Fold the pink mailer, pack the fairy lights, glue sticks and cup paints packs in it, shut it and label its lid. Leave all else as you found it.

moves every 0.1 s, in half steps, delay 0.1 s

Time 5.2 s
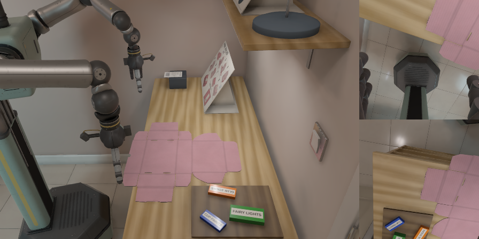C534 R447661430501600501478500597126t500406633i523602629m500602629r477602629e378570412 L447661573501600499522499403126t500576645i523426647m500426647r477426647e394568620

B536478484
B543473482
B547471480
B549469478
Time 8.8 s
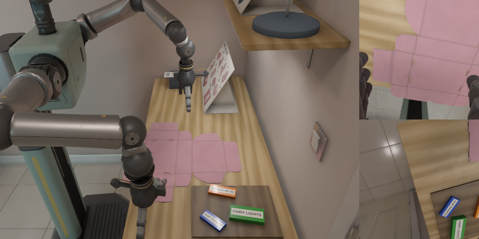C534 R474675392503599516519484597126t500406633i523603629m500603629r477603629e401583376 L504662530500600500508500400126t500576645i523426647m500426647r477426647e458568586

R486540547514514503500e497556492
R489542559516512503500e499564492
R495540568516510503500e506564494
R500540580518508503500
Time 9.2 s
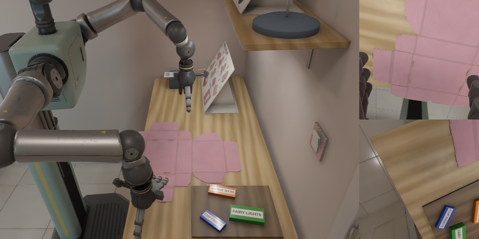C534 R472684403503596527530474592126t500406633i523603629m500603629r477603629e399593374 L504661530500600500508500400126t500576645i523426647m500426647r477426647e458568586

R503536589516506503500e522566502
R507532595516504503500e532564506
R512524601516500503500e539560513
R512518607514498505500e547556518
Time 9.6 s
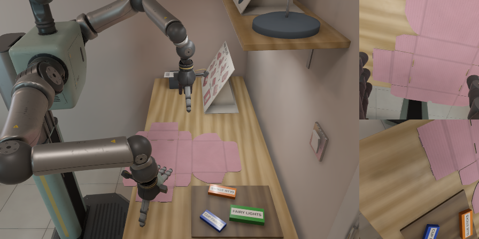C534 R474692422501592539535464586126t500406633i523603629m500603629r477603629e403606375 L504662530500600500508500400126t500576645i523426647m500426647r477426647e458568586

R512512609512496505500e553544520
R512506609510494505500e560538525
R510500609506492504500e564530529
R506494607504490502500e566520531
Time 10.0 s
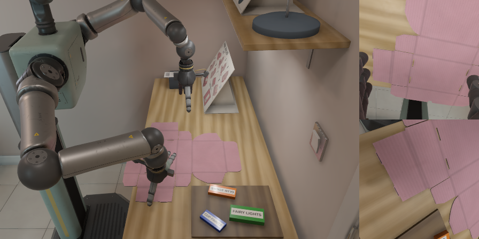C534 R477695447495589546533458584126t500406633i523603629m500603629r477603629e414616379 L504662530500600500508500400126t500576645i523426647m500426647r477426647e458568586

R504490603502488502500e566512533
R501488596500488502500e571504538
R497486588496486500500e569494539
R496484578492486499500e569482541
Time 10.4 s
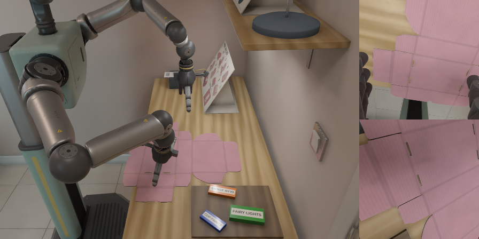C534 R478693469489588546526458587126t500406633i523603629m500603629r477603629e429619386 L504662530500600500508500400126t500576645i523426647m500426647r477426647e458568586

R495482570490488497500e567476543
R494482558488488497500e561472543
R492484548486488497500e559464545
R495486538484490495500e555456544
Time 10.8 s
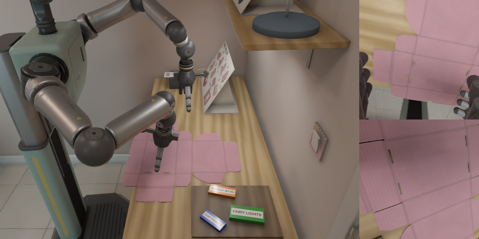C534 R476690483486592537516465592126t500406633i523603629m500603629r477603629e443614395 L504662530500600500508500400126t500576645i523426647m500426647r477426647e458568586

R498486528483490493500e545456542
R497486518483492493500e543452541
R499486510483494493500e535450539 Le502502494
R502486504483494493500e531448536
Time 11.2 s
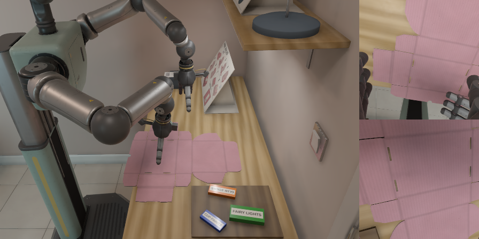C534 R476687488489596524509477597126t500406633i523603629m500603629r477603629e453604404 L504662530500600500508500400126t500576645i523426647m500426647r477426647e458567586

R502486500483494491500e525454538
R504488496483496491500e521456536
R507488492483498491500e518454531
R507486490484500493500e514458529
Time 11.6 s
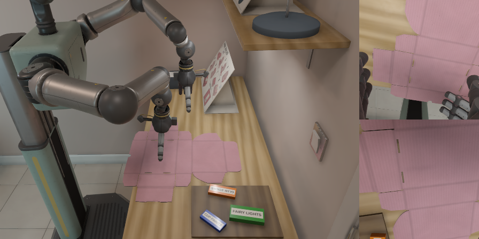C534 R477685487495599511504489599126t500406633i523603629m500603629r477603629e458593411 L504662530500600500508500400126t500576645i523426647m500426647r477426647e458568586

R505488488486500493500e510464525
R505490488488498493500e507470519
R507490488490498493500e505472518
R505492490492500495500e505480518
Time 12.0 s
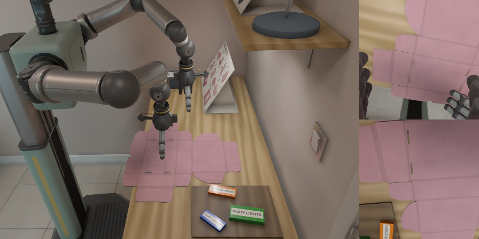C534 R479683484500600502503498600126t500406633i523603629m500603629r477603629e460585416 L504662530500600500508500400126t500576645i523426647m500426647r477426647e458567586

R502492494494502496500e503486512
R500494496496500498500e503490512
hold
R498498502498500500500
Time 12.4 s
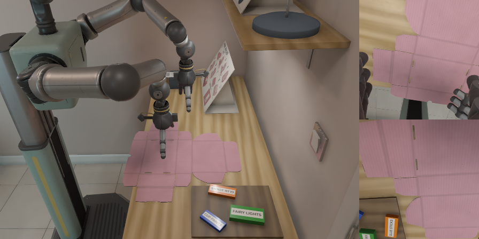C534 R480682482502600498503502600126t500406633i523603629m500603629r477603629e461581419 L504662530500600500508500400126t500576645i523426647m500426647r477426647e458568586

hold
hold
hold
R498534500 L482508499494472504500t500497500i500503500m500503500r500503500
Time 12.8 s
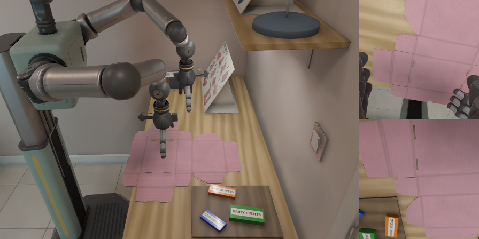C534 R480682482502600497503503600126t500406633i523603629m500603629r477603629e461580419 L504662530500600500508500400126t500576645i523426647m500426647r477426647e458567586

R498570500 L468518498490442505500t500493500i500507500m500507500r500507500
R498584502 L464522499487430507500t500490500i500510500m500510500r500510500
R500580502 L464520497487432507500t500489500i500510500m500510500r500510500
R498582502e513546513 L462522497487432507500t500490500i500510500m500510500r500510500
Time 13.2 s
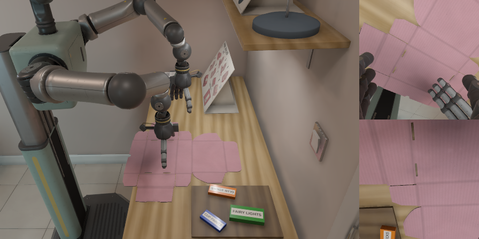C534 R480697482502600497504503600126t500406633i523603629m500603629r477603629e463588421 L498665529498600491547493412116t500568645i523434647m500434647r477434647e459573593

R496574502 L460520497487430507500t500492500i500511500m500511500r500511500
R496546500 L460520497485430507500t500494500i500511500m500511500r500511500
L462520495485432507500t500494500i500511500m500511500r500511500
L462522495487432507500t500494500i500511500m500511500r500511500
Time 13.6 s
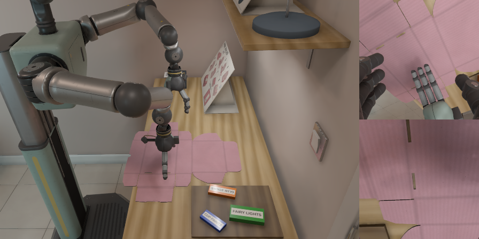C534 R480710482502600497504503600126t500406633i523603629m500603629r477603629e466597423 L490670528500598480585490448094t500559646i523447647m500447647r477447647e458582605

L462522495487432507500t500493499i500511500m500511500r500511500
L460522495487430507500t500492499i500511500m500511500r500511500e489536537
L460520495487430507500t500491500i500512500m500512500r500512500e490534529
L462520495487432507500t500490500i500511500m500511500r500511500e490532527
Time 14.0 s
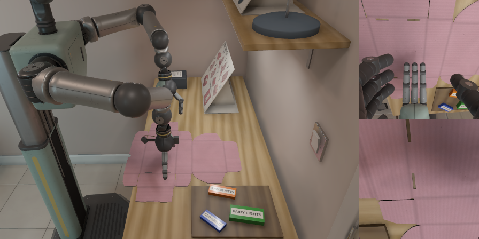C534 R480709482502600497504503600126t500406633i523603629m500603629r477603629e465597423 L483675527507596473600492499074t500552645i523460647m500460647r477460647e456591614

L462520495485432509500t500490500i500505500m500505500r500505500
L462522495483434517500t500490500i500505500m500505500r500505500
L464520495480438523500t500490500
L462522495478438526500t500490500
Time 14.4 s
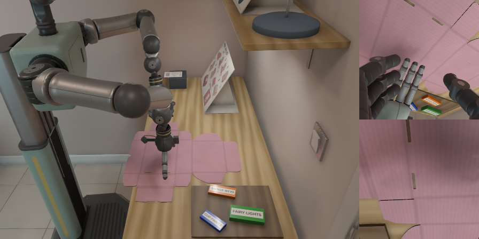C534 R480709482502600497504503600126t500406633i523603629m500603629r477603629e465597423 L474681525513593465584508553054t500540645i523468647m500468647r477468647e453601621

L464520495478440528500t500493499i500505499m500505499r500505499
L462522495478440528500t500499500i500501500m500501500r500501500
L460522495478438528500t500498500e471544534
L462520495478440526500t500498500m500498500r500498500e470540532
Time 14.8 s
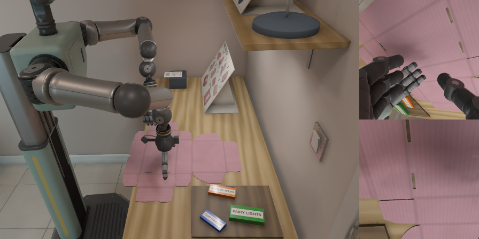C534 R480709482502600497504503600126t500406633i523603629m500603629r477603629e465597423 L467685524511589456554531578046t500535645i523471647m500471647r477471647e449609627

L464522495478440526500i500499500e468542530
L462524495478440526500e466546527
L462520495478442526500e464544527
L460522495480444525500e466542524
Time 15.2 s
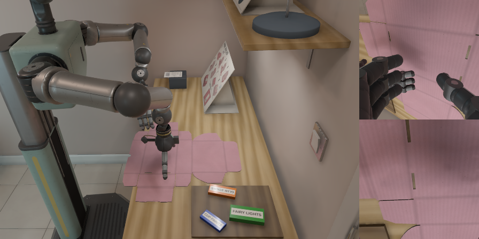C534 R480709482502600497504503600126t500406633i523603629m500603629r477603629e465597423 L460690523516584448507552585046t500533645i523470647m500469647r477469647e442618633

L458524493480446525500
L454526493480450523500
L450532492482454521500
L441542489487462517500
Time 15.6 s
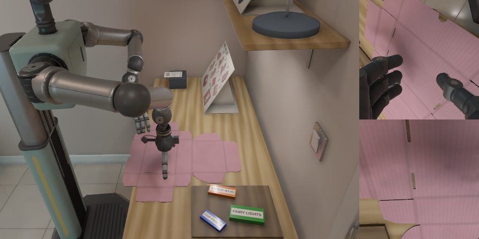C534 R480709482502600497504503600126t500406633i523603629m500603629r477603629e465597423 L451696521522579443464561571046t500533645i523470647m500469647r477469647e434628637

L429550487489472511500
L421558486494484506500
L423558486e446560500
L450538492
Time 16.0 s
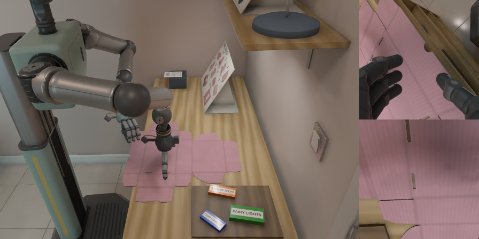C534 R480709482502600497504503600126t500406633i523603629m500603629r477603629e465597423 L436708519526578443447561559046t500533645i523470647m500469647r477469647e422643639

hold
R500500500 L500500500500500500500
L500498498
hold
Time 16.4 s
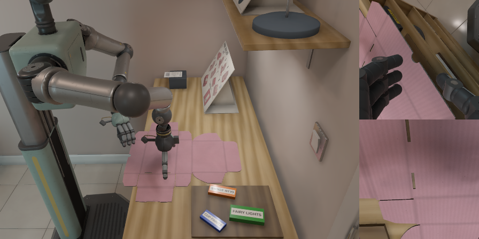C534 R480710482502600497504503600126t500406633i523603629m500603629r477603629e465597423 L432711518526578443448561559046t500533645i523470647m500469647r477469647e418647639

hold
hold
L496498500
R500498498 L496498498
hold
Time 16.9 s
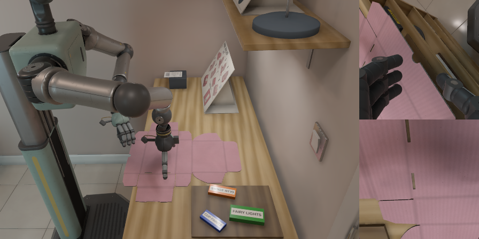C534 R480710482502600497504503600126t500406633i523603629m500603629r477603629e465597423 L432711518526578443448561559046t500533645i523470647m500469647r477469647e418647638

hold
hold
R490534503
R484566505
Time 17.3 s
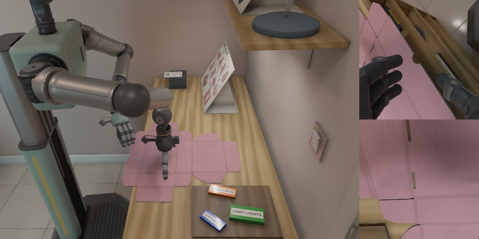C534 R480710482503600497504503600126t500406633i523603629m500603629r477603629e465597423 L432711518526578443448561559046t500533645i523470647m500469647r477469647e418647638

R488562503
R494540502
R496526500
R496520500i500502498e503506508
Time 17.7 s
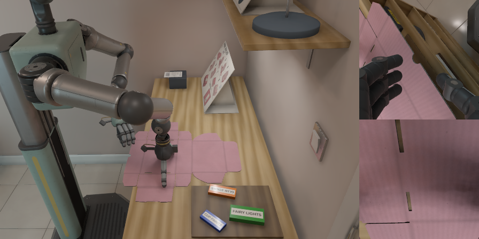C534 R478722483502600497504503600126t500406633i523604628m500604628r477603629e466605426 L432711518526578443448561559046t500533645i523470647m500469647r477469647e418647638

R496516498i500504496m500504496r500504496e505504512
Rt500501501r500504496e505506512
Rt500502502
Rt500504503i500500499m500501499r500501499
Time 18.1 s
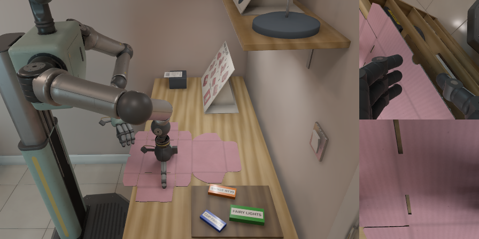C534 R478723483503600498504502600126t500404632i523608624m500607625r477607625e467605426 L431711518526578443448561559046t500533645i523470647m500469647r477469647e418647638

Rt500506504i500499501 L500504498
R498514498t500508506i500497503m500499501 L508536499496498496500
R498518500t500502502i500494506m500496504r500496504 L520564502493498489500
R498518500t500503503i500488511m500495505r500496504 L536548505
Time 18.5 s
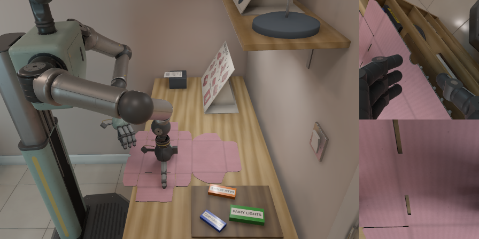C534 R478723483503600497504503600126t500404632i523609623m500609623r477608624e467606427 L433716518528576442448563558046t500533645i523470647m500469647r477469647e416649638

Rt500505504i500485514m500493507 L546512501
Rt500508505i500485513m500492508r500496504 L536484497
Rt500510506i500485513m500491508r500496504 L520464498500498500500e522480502
Rt500512507i500488510m500494505 L518452499500496502500
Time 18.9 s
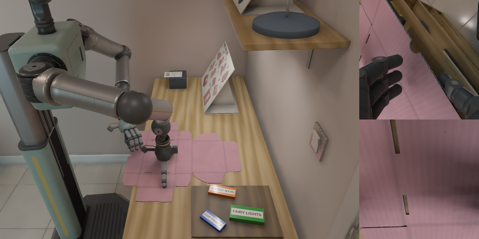C534 R478723484503600499504501600126t500403631i523606626m500606626r477606626e467606426 L440718518530575441450565557047t500534645i523470647m500469647r477469647e416650638

L524446500502494504500t500497500
L536446499503486510500
L548450498505480514500t500495500
L558462500505474516500t500494499
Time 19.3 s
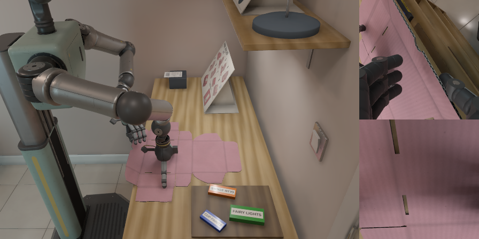C534 R478723484503600500504500600126t500403630i523605626m500605627r477605627e466606426 L446707518531577444442562553049t500536645i523470647m500469647r477469647e422644638

L564474501505468518500
L568488501503468518500t500493499e555474464
L570498503501468518500t500493499e542478471
L564512505497470518500t500493499e522492480
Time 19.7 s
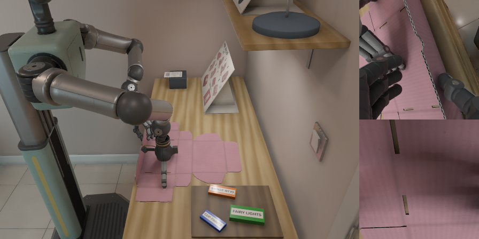C534 R479723484503600500504500600126t500403630i523606626m500605627r477605627e466606426 L459703519531582451424552539047t500534645i523470647m500469647r477469647e435639631

L558518504495474516500t500493499
L538512503497484510500t500493499
hold
Lt500493499
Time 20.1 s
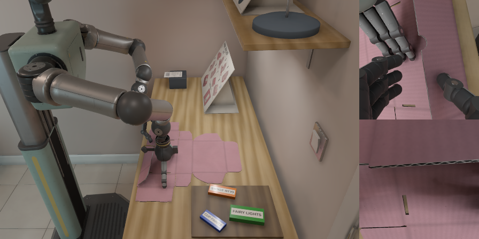C534 R479723484503600500504500600126t500403630i523606626m500605627r477605627e466606426 L467706519529584454414544525046t500533645i523470647m500469647r477469647e438638628

L506502500
Lt500493499
Rt500504504i500497502m500504495r500500499 L502502498500498498500t500495499i500502500m500502500r500502500
Rt500507507i500495505m500505495r500502498 L481506485502492504500t500494500i500505500m500505500r500505500
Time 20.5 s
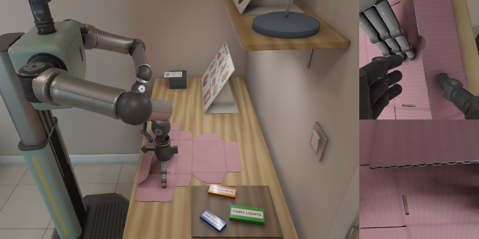C534 R479723484503600500504500600126t500403630i523606626m500605627r477605627e466606426 L467706519529584454414544525046t500533645i523470647m500469647r477469647e438638627

Rt500511509i500493506r500501499 L458510471501488510500
Rt500515511i500490509m500503497r500497502 L447512462501486512500t500496500i500505500m500505500r500505500
Rt500519512i500486512m500499500r500498501 L443510462501486512500t500501500i500505500m500505500r500505500
Rt500519512i500485513m500498502r500498502 L443510464501486514500i500505500m500505500r500505500e520518451
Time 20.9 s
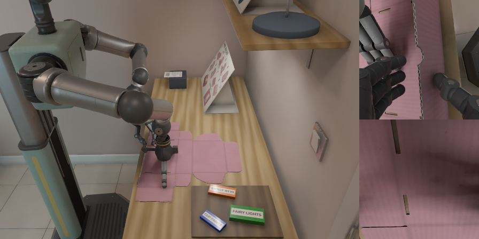C534 R479723484503600498504502600126t500404632i523607624m500609623r477607624e467606427 L458708514527586457409537517036t500528645i523475647m500474646r477474646e441641621

R496520496500498500500 L446510466501488514500i500505500m500505500r500505500
Rt500502500i500493506m500492507r500495505 L460506473499490510500i500505500m500505500r500505500
R496514498t500501499i500489510m500488511r500491509 L475504484500494506500i500505500m500505500r500505500
R504486496i500487512m500486513r500487512 L488502493i500505500m500505500r500505500
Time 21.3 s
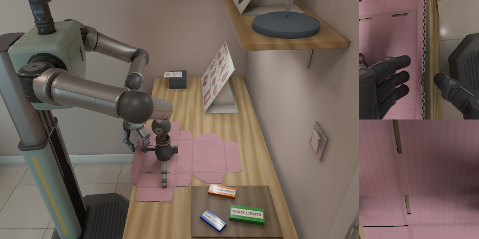C534 R479723483503600497504503600126t500405632i523608624m500607624r477607625e467606427 L448710507523588459405529509032t500530645i523481647m500480647r477480647e444645611

R519456493498500500500t500504502i500485513r500485513 Li500505500m500505500r500505500
R548452496i500486510m500488509r500493506 L496498500500500500500i500505500m500505500r500505500
R570468499t500501501i500500499m500502498r500504496 Li500505500m500505500r500505500
R584480500500500500500t500499501i500508494m500507494r500506495 Li500505500m500505500r500505500
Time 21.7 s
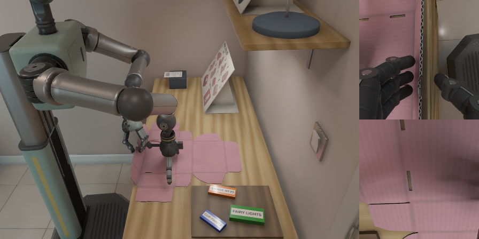C534 R489716482503600497504503600126t500407633i523591637m500593637r477595636e467601427 L448710507522589459404528509026t500530645i523487647m500486647r477486647e444646610

R580486500i500511491m500510491e512490529 Li500505500m500505500r500505500
R550490500i500508494r500506495 Li500506500m500505500r500505500
Rr500506494 Li500506500m500505500r500505500
R498498500i500504496m500502498r500506494 Li500505500m500505500r500505500
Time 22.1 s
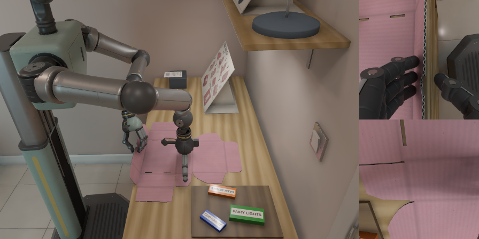C534 R500714482502600497504503600126t500405633i523601631m500602629r477599632e468599430 L448710507522589459404528509021t500530645i523492647m500491647r477491647e444646610

Ri500503497r500504496 Lt500497499i500502499m500501499r500501499
Rr500505495 Lt500487497i500505497m500505497r500505497
Lt500476492i500510494m500509495r500510494
Lt500470487i500514492m500514493r500515493
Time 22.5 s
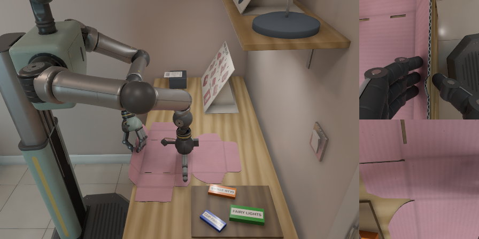C534 R500714482503600497504502600126t500406633i523602629m500603628r477601630e468599430 L448710507522589459404528509005t500520642i523498645m500497644r477496645e444646610

Lt500477489i500512494
Lt500481491i500512495m500512495r500513495
Lt500481491
Li500513495
Lt500480491
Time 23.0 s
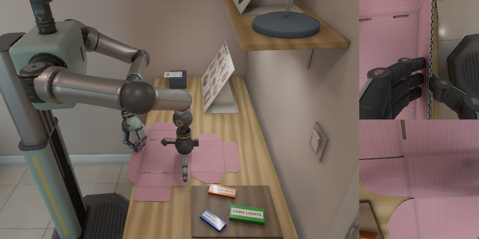C534 R500714482503600497504503600126t500406633i523602629m500603628r477602630e468599430 L448710507523588459405528509000t500516641i523501644m500500644r477500644e444646610

Li500512494
hold
R498498504 L498498502
R498500520 L502486506502500504500
R501500536 L507472515501502508500t500478489i500513493m500512494r500513493
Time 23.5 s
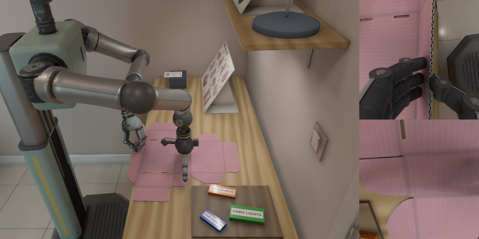C534 R500714483503600497504502600126t500406633i523602629m500603628r477602630e468599430 L448709507522589459404528509000t500516642i523501645m500500644r477500644e444646610

R503498544 L507476535500500506500
R503498546 L506488555
R498498548500498500500 L505494563500498502500
R500496548 L505496563
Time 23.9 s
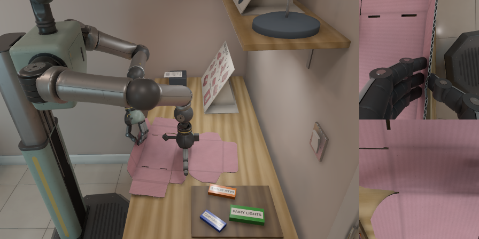C534 R501714493503600497504502600126t500406633i523602629m500603628r477602630e471601438 L450705516519589459403525509000t500516642i523502644m500501644r477500645e443642617

R501498544 L503496560e467478564
R501500544 L505496563502498500500i500512494m500512494r500515492e465476564
R501498544 L505498561502496502500e464478557
R503498544500498500500 L505498561
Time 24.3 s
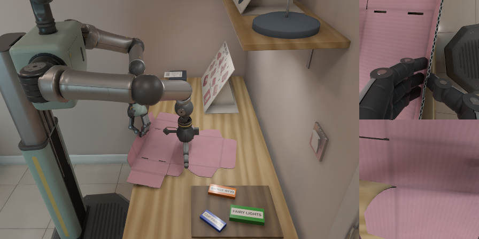C534 R501714503502600498503502600126t500406633i523602629m500603628r477602630e472602446 L451705529519590460403524508000t500516642i523503644m500501645r477499646e435638631

R501498544 L502502554500498500500
R501498544e504500548 L499510542500498498500
R501498544 L492520523500498494500
R503498540 L489526507503500492500
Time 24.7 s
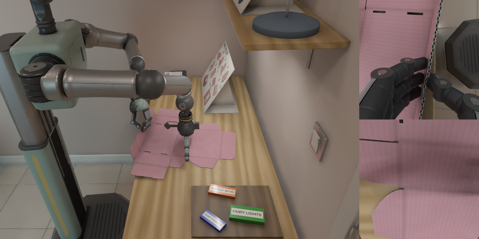C534 R502714513502600497502503600126t500406633i523603629m500603628r477602630e474603455 L452706540520589460403525506000t500516642i523503644m500501645r477499646e426634642

R500498524 L490518499502500494500
L496506498
R498500498 Lt500479490i500511494m500513493r500516491
hold
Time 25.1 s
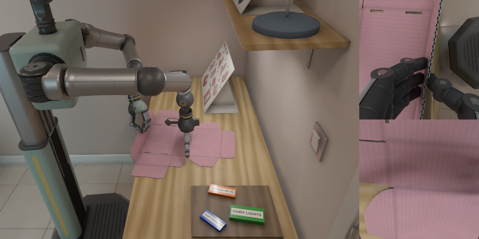C534 R502714518502600497502503600126t500406633i523603629m500603628r477602630e474603461 L450709541524589460404528506000t500515642i523503644m500501645r477499645e422636643

hold
hold
R500498496
R500500496
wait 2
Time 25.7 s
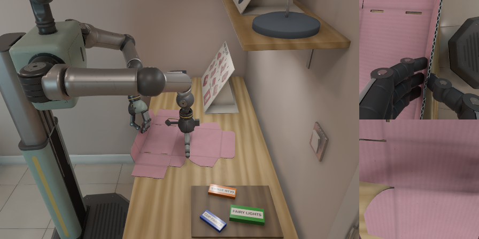C534 R502714517502600498502502600126t500406633i523603629m500603628r477602630e474604461 L450709541523589460404528506000t500516642i523503644m500501645r477499645e422636643

R498498498 Lr500517490
hold
L504498496502498502500
R500498498 L516486497502494504500
L522478498500490506500
